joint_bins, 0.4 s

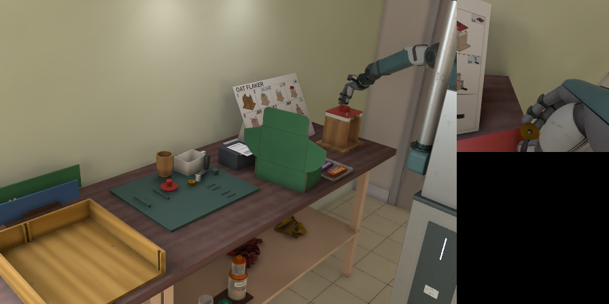R joints -70 56 62 18 26, 304 736 986, -19 24 -95, 66 75 5, 21, tips 11 28 124, 24 63 126, 4 65 125. Torso joints 666. Base. Camera -1520 -399 1613, 63 66 -40, 73 -68 5

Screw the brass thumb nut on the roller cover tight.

128 128 128 128 128 111 129 117 129 127 139 129 128 136 129 128 128 128 128
